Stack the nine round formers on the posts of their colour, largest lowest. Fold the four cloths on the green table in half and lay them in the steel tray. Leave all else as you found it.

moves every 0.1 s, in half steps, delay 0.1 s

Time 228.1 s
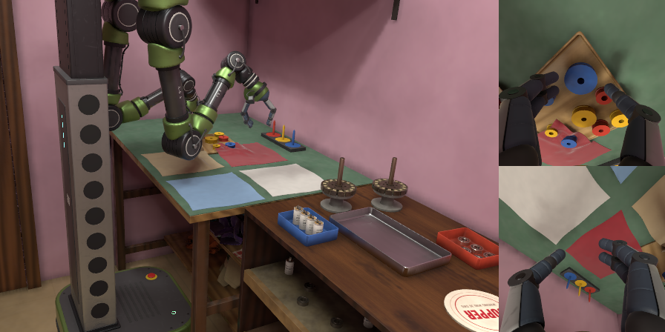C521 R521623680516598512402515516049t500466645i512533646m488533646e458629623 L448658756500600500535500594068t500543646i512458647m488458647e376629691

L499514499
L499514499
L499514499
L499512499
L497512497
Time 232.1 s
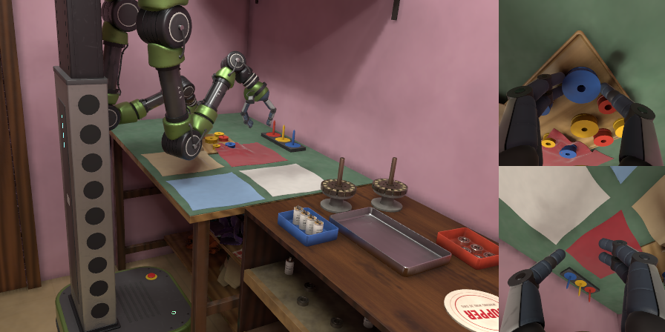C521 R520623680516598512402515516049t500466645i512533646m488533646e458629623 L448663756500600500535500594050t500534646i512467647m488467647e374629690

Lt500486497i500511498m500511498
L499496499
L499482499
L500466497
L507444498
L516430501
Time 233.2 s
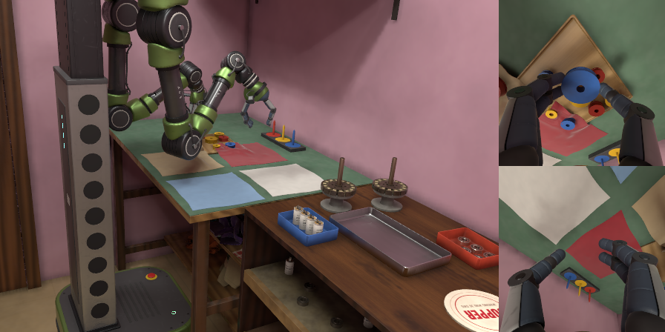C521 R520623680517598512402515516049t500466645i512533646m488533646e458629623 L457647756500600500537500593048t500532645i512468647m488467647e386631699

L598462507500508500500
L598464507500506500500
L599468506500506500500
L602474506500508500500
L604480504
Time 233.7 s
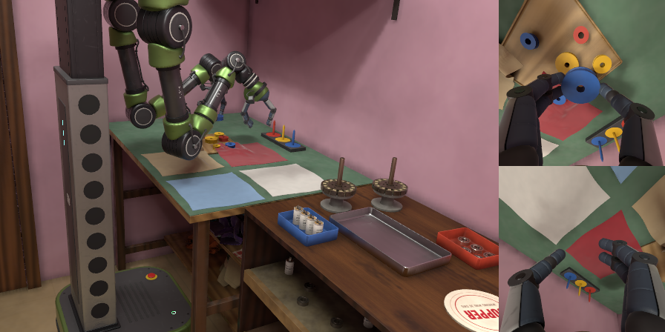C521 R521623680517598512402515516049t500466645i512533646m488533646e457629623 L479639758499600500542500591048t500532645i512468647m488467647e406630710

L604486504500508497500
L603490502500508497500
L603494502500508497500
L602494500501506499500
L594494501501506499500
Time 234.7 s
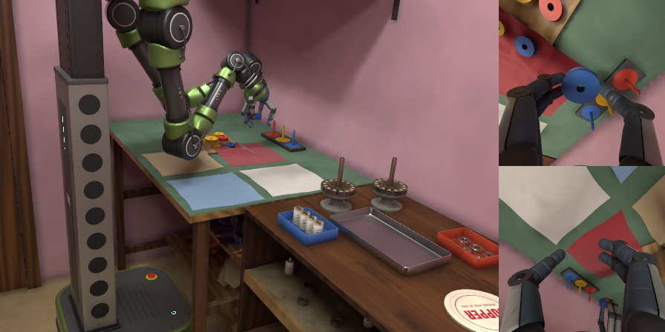C521 R521623680517598512402515516049t500466645i512533646m488533646e457629623 L518636759500600500550500587048t500532645i512468647m488467647e436618718

hold
L497498500501500499500
L497498500
hold
L503500497
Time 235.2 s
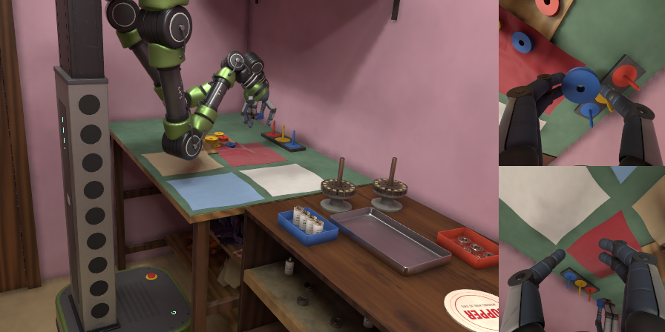C521 R521623680516598512402515516049t500466645i512533646m488533646e457629623 L520636760500600500551500586048t500532645i512468647m488467647e437617718

L525502493
L552506487
L571506481
L578508479
L578508479
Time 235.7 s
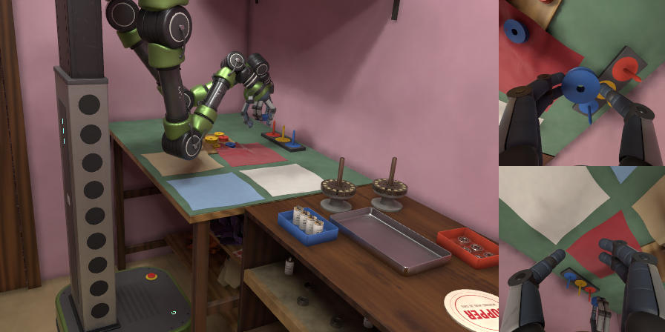C521 R520623680517598512402515516049t500466645i512533646m488533646e457629623 L527637758500600500551500586048t500532645i512468647m488467647e442614718

L574506480
L550504486
L526500491
hold
hold
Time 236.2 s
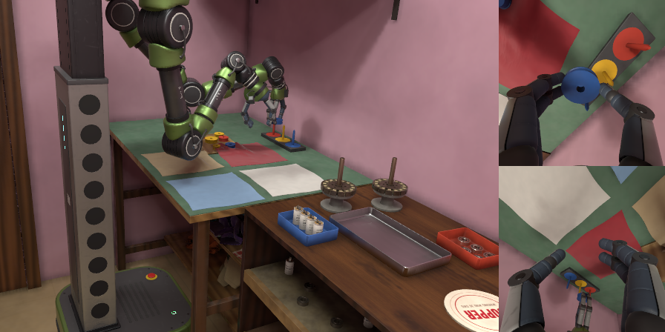C521 R521623680516598512402514516049t500466645i512533646m488533646e457629623 L540639755500600500551500586048t500532645i512468647m488467647e451607718

hold
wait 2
L507498498
L515498495
L529498491
L538500488
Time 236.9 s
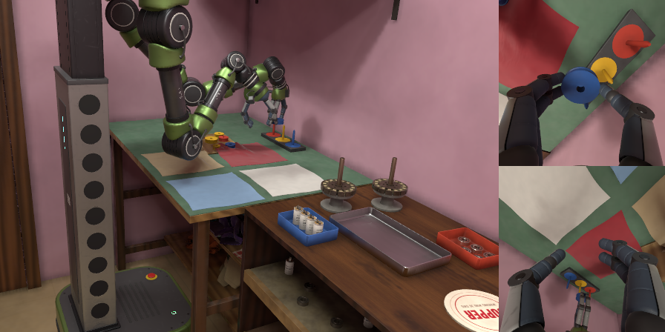C521 R521623680516598512402514516049t500466645i512533646m488533646e457629623 L542639754500600500551500586048t500532645i512468647m488467647e452607718

L545500486
L549500485
L553500483500502500500
L553500483
L547504486
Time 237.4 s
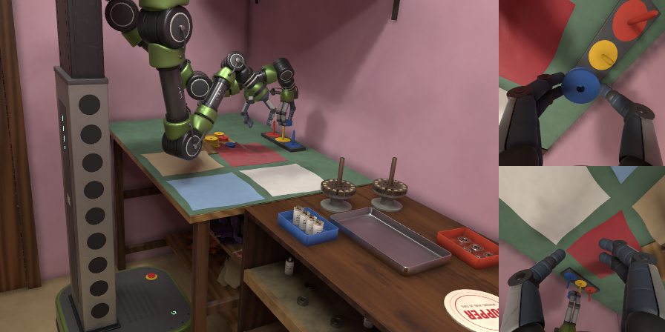C521 R521623680517598512402515516049t500466645i512533646m488533646e457629623 L552639752500600500551500586048t500532645i512468647m488467647e460599718

L538508488
L522514493
L511516497
hold
L499504499
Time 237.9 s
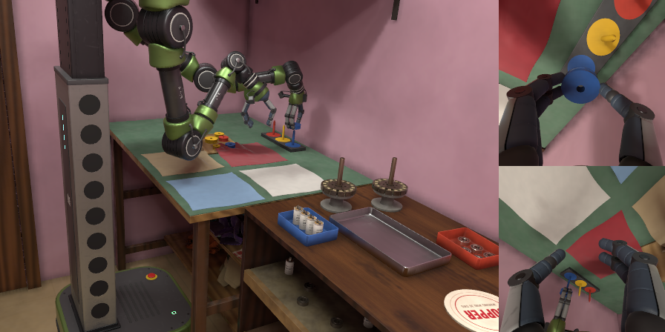C521 R521623680516598512402514516049t500466645i512533646m488533646e457629623 L560642749500600500551500586048t500532645i512468647m488467647e466592717

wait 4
L497498500
hold
L496498502
hold
hold
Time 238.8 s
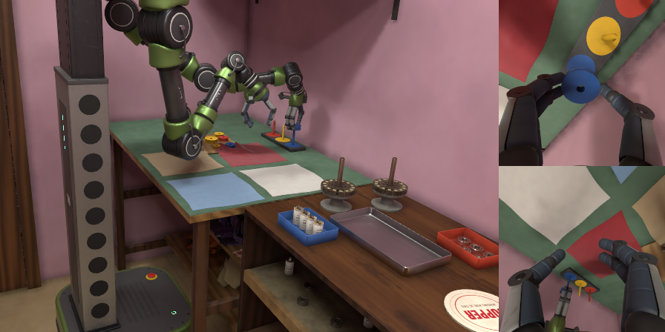C521 R521623680516598512402514516049t500466645i512533646m488533646e457629623 L560643749500600500551500586048t500532645i512468647m488467647e466592717

hold
hold
L499500499
L499504499
L499506499
L499508499
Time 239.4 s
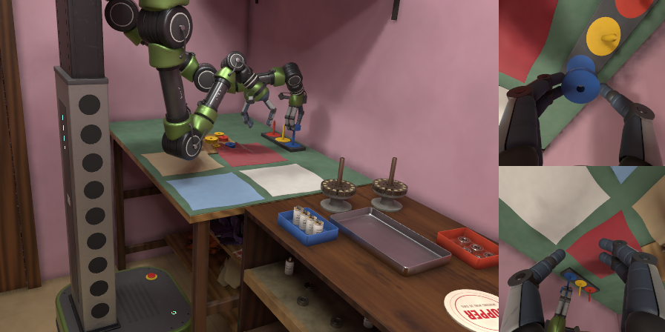C521 R521623680516598512402514516049t500466645i512533646m488533646e457629623 L560643750500600500551500586048t500532645i512468647m488467647e466592717

L499508499
L499508499
L499506499
L497506500
L497508500
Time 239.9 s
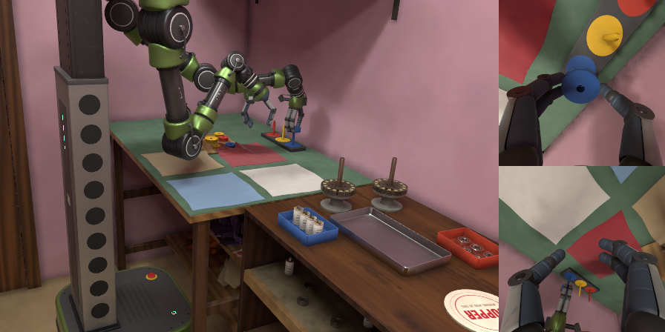C521 R521623680516598512402514516049t500466645i512533646m488533646e457629623 L560645749500600500551500586048t500532645i512468647m488467647e466592717

L497508500
hold
hold
hold
L496500499
L496504499
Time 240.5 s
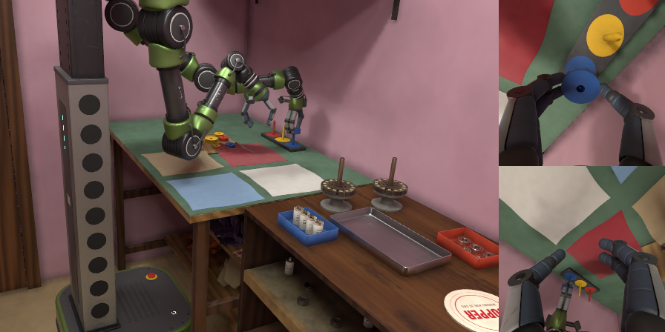C521 R521623680516598512402514516049t500466645i512533646m488533646e457629623 L560647750500600500551500586048t500532645i512468647m488467647e466592717

L497508497
L499510499
L499512499
L499512499
L496512499
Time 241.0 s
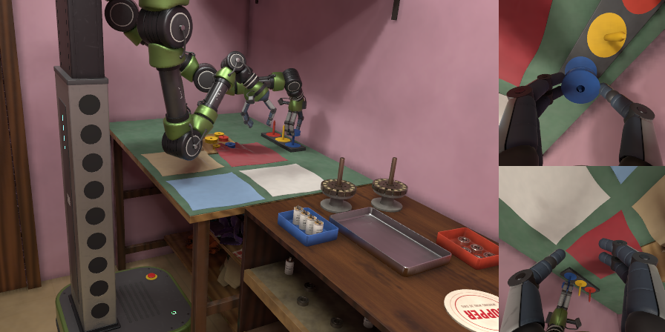C521 R521623680516598512402514516049t500466645i512533646m488533646e457629623 L560649749500600500552500586048t500532645i512468647m488467647e466592717

L496512499
L496512499
L497512500
L499512499
L497512500
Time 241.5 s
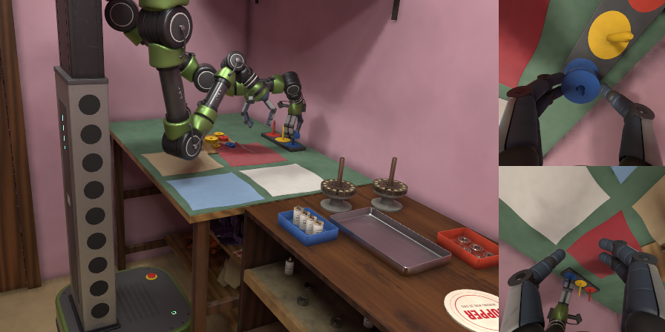C521 R521623680516598512402514516049t500466645i512533646m488533646e457629623 L560652749500600500551500586048t500532645i512468647m488467647e466592717

L497512500
L497512500
L497514500
L499512499
L499512499
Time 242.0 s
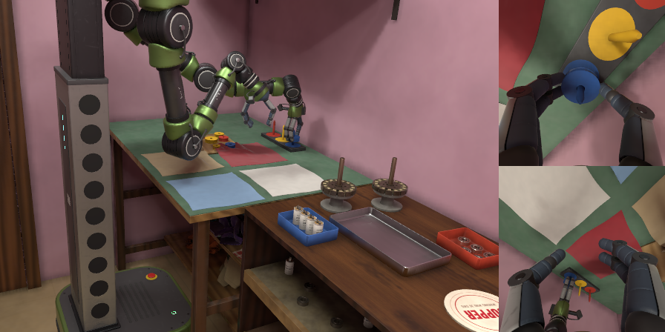C521 R521623680516598512402514516049t500466645i512533646m488533646e457629623 L560655749500600500551500586048t500532645i512468647m488467647e466592717

L499512499
L497512500
L496512499
L496512499
L496510499
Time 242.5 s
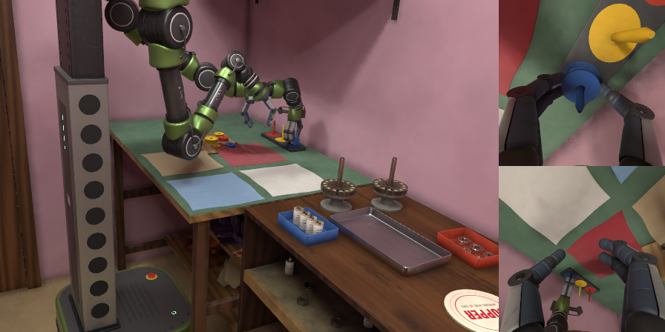C521 R521623680516598512402514516049t500466645i512533646m488533646e457629623 L560659749500600500551500586048t500532645i512468647m488467647e466591717

hold
L497502500t500488498m500512498
L497502500
L497502500
L499502499
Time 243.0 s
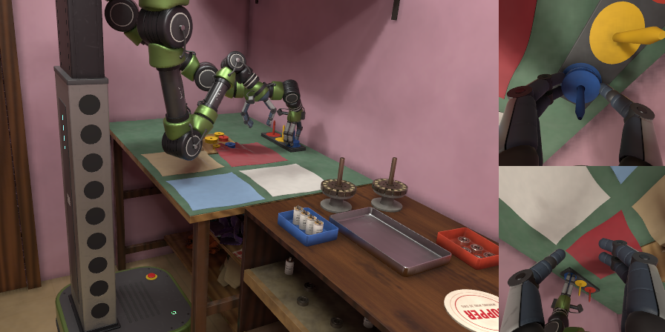C521 R521623680516598512402514516049t500466645i512533646m488533646e457629623 L560660749500600500551500586048t500533645i512468647m488468647e467591717

hold
L499500499
L496502499
hold
L496502499
hold
L497498500
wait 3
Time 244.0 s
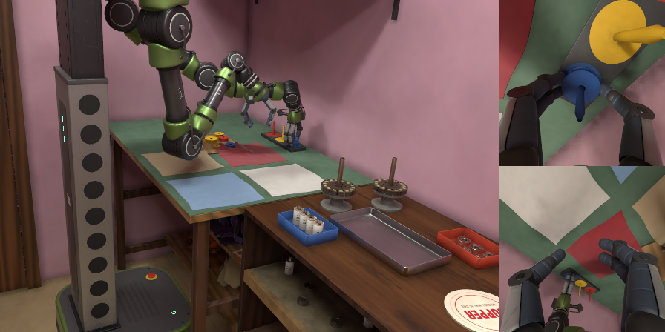C521 R521623680516598512402514516049t500466645i512533646m488533646e457629623 L560661749500600500552500586048t500533645i512468647m488468647e467590717

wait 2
Li500510498m500510498
Lt500494499i500505499m500505499
Lt500501500i500499500m500499500
Lt500502500i500498500m500498500
Lt500503500i500497500m500497500
Lt500504500i500496500m500497500
Lt500508500i500492500m500492500
Lm500493500
Lm500495500
hold
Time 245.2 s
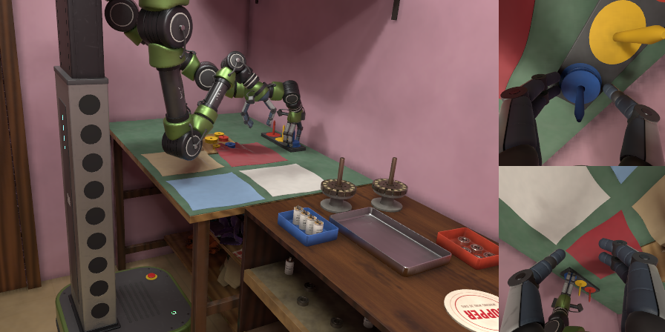C521 R521623680516598512402514516049t500466645i512533646m488533646e457629623 L560661749500600500551500586066t500542645i512460647m488459647e467590717

hold
L496486499
L496470499
L497446497
L499426499
L494408497
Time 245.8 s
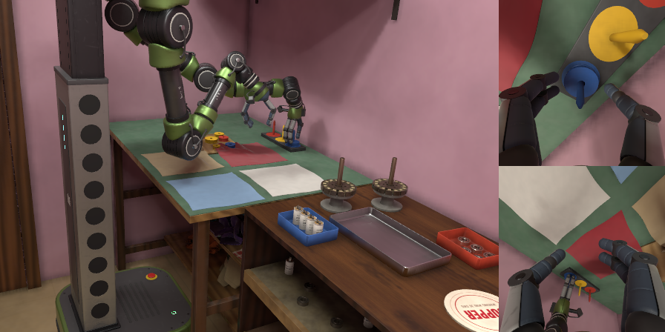C521 R521623680516598512402514516049t500466645i512533646m488533646e457629623 L560657749500600500551500586067t500543645i512459647m488458647e466592717

L487396499
L463412499500496500500
L429446501500490500500
L400484501500484503500
L385504502500482503500
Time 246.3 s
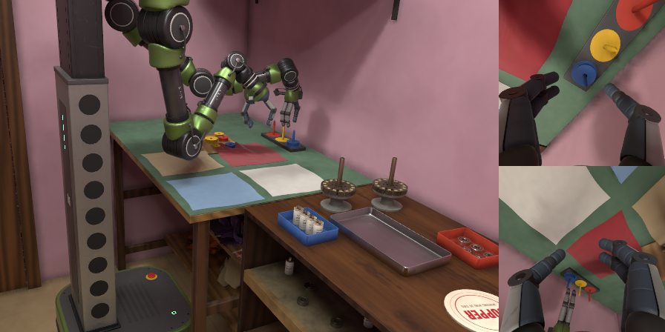C521 R521623680516598512402514516049t500466645i512533646m488533646e457629623 L553638749501600500549499587068t500543645i512459647m488458647e462597717

L381510501500482503500
L378514501499482501500
L380514499499484501500
L381514501500484503500
L381514501500484503500
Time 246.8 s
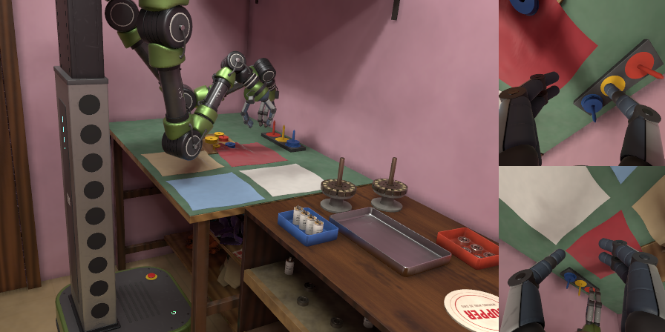C521 R521623680516598512402514516049t500466645i512533646m488533646e457629623 L528640750501600500537500593068t500543645i512459647m488458647e444614715

L380514502501482501500
L381514501500482500500
L381514501500482500500
L381514501500482503500
L381514501500484503500
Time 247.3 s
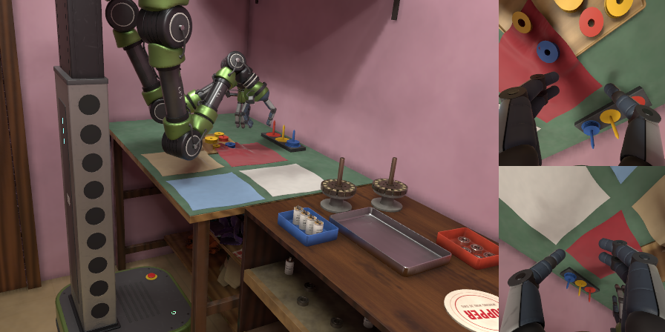C521 R521623680516598512402514516049t500466645i512533646m488533646e457629623 L503643750501600500525499597068t500543645i512459647m488458647e425624712

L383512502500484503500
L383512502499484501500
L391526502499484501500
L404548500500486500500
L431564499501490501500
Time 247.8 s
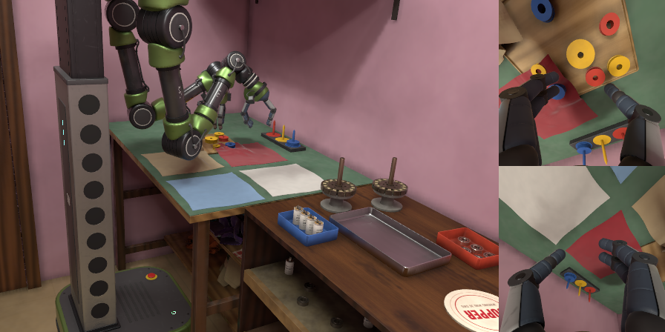C521 R520623680516598512402514516049t500466645i512533646m488533646e457629623 L478647751500600500513500599068t500543645i512459647m488458647e405630707

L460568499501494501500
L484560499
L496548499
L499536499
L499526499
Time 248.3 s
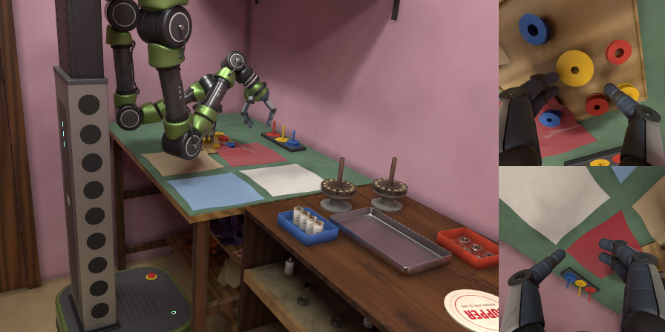C521 R521623680516598512402514516049t500466645i512533646m488533646e458629623 L471660751500600500509500600068t500543645i512459647m488458647e394631703

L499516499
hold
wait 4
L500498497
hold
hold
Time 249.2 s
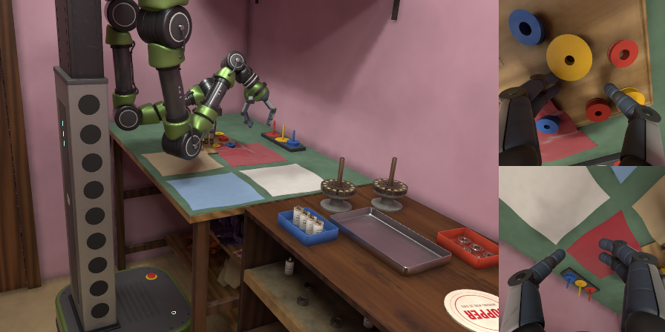C521 R521623680516598512402515516049t500466645i512533646m488533646e457629623 L471663751500600500509500600068t500543645i512458647m488458647e393631703

hold
L500490497
L499482499
L497470497
L494464497500498500500
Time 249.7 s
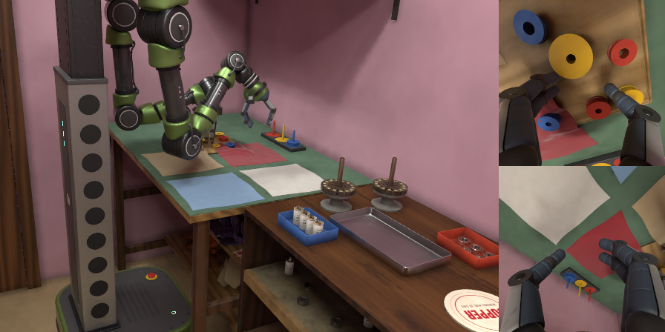C521 R521623680516598512402515516049t500466645i512533646m488533646e457629623 L471661751500600500510500600068t500543645i512458647m488458647e393631703

L490468496500488500500
L487478494500476500500
L483490492500468500500
L478496491500464500500
L477500493500462500500
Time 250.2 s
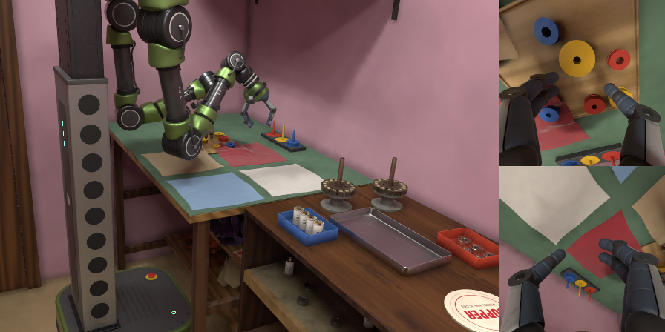C521 R521623680516598512402515516049t500466645i512533646m488533646e457629623 L470657750500600500498500600068t500543645i512458647m488458647e394631703

L475500491500462500500
L475500491500460500500
L475500491499462501500
L478500491499466501500
L481500494500470500500
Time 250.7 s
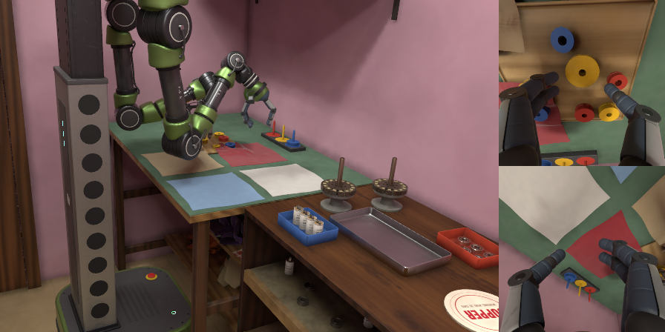C521 R520623680516598512402515516049t500466645i512533646m488533646e457629623 L465657748500600500470500595068t500543645i512458647m488458647e394631703

L486500495500476500500
L488500495500482500500
hold
hold
hold
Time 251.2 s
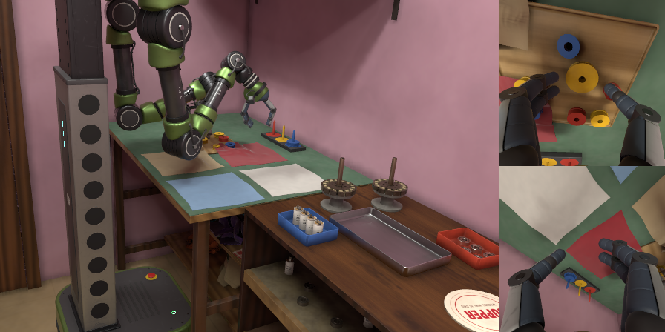C521 R521623680516598512402515516049t500466645i512533646m488533646e457629623 L462657747500600500454500589068t500543645i512458647m488458647e394631703

hold
L497500500
L497504500
L496510499
L496512499
L496512499
L497510500
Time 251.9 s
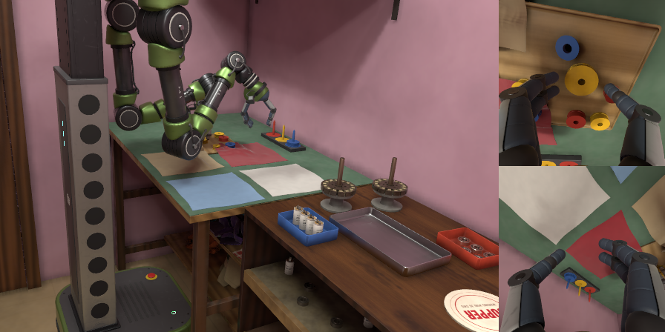C521 R521623680516598512402515516049t500466645i512533646m488533646e457629623 L461659747500600500454500589068t500543645i512458647m488458647e393631703

L499510499
L499512499
L499512499
L499512499
L499510499
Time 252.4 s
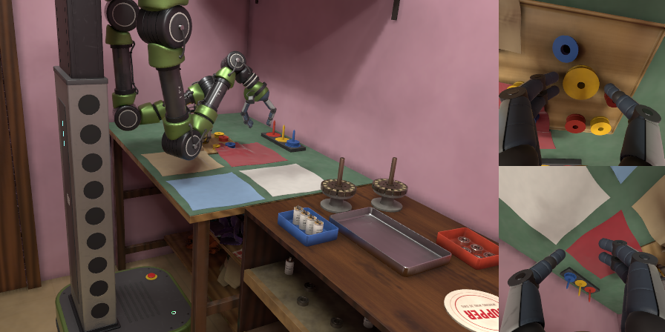C521 R521623680516598512402515516049t500466645i512533646m488533646e457629623 L461661747500600500454500589068t500543645i512458647m488458647e392631703

L499508499
L499506499
L499506499
hold
hold
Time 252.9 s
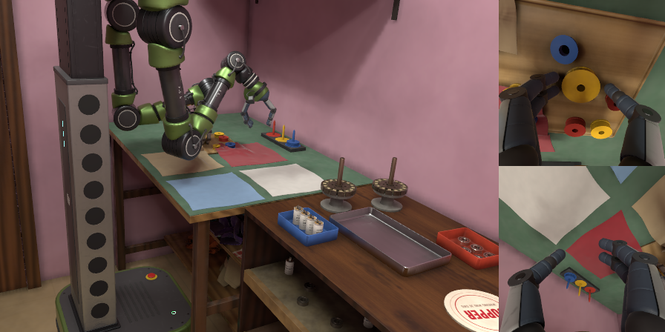C521 R521623680516598512402515516049t500466645i512533646m488533646e457629623 L461663747500600500454500589068t500543645i512458647m488458647e392631702

hold
Lt500496500i500504500m500504500
Lt500495500i500505500m500505500
Lt500495500i500505500m500505500
Lt500495500i500505500m500505500
Lt500495500i500505500m500505500
Lt500495500i500505500m500505500
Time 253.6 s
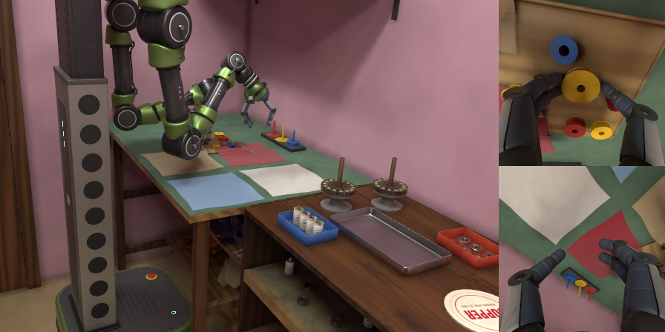C521 R521623680516598512402515516049t500466645i512533646m488533646e457629623 L461663747500600500454500589057t500538645i512463647m488463647e392631702

Lt500495500i500505500m500505500
Lt500499500i500501500m500505500
Lt500497499i500502499m500502499
Lt500491498i500506499m500506499
Lt500486497i500510498m500509498
Lt500486497m500510498
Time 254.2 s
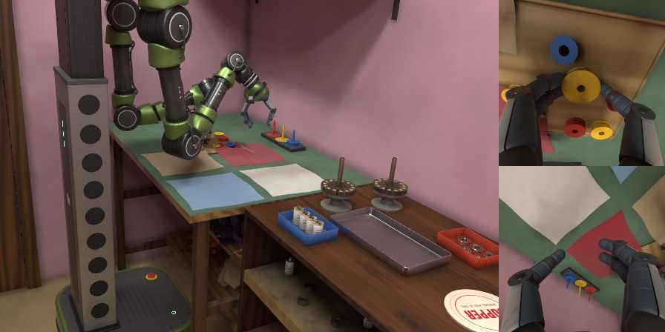C521 R521623680516598512402515516049t500466645i512533646m488533646e457629623 L461663747500600500454500589049t500533645i512467646m488467647e392631702

Li500511498m500511498
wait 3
L500492500500502500500
L500484500500506500500
L499474499500512500500
L499466499500516500500
L501460499500520500500
